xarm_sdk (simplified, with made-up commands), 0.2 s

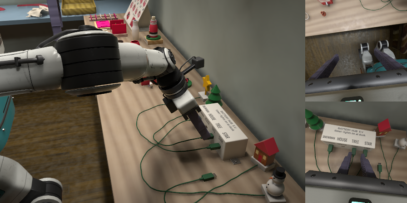R 646 -92 70, 50 0 -87, -1 -100 0, 32. L 282 231 299, 0 0 -100, 0 -100 0, 128. Base. Camera 338 -700 568, 22 83 -51, 97 -26 0
right.set_servo_cartesian([646.4, -92.4, 69.9, -180.0, -30.1, -0.6])
right.set_gripper_position(215)
left.set_servo_cartesian([281.9, 230.9, 298.7, 179.9, 0.0, 0.1])
left.set_gripper_position(850)
base.move(0.0, 0.0, 0.0)

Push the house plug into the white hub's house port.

right.set_servo_cartesian([625.5, -124.2, 81.9, -180.0, -30.1, 0.4])
left.set_servo_cartesian([282.0, 230.5, 298.8, 179.9, 0.0, 0.1])
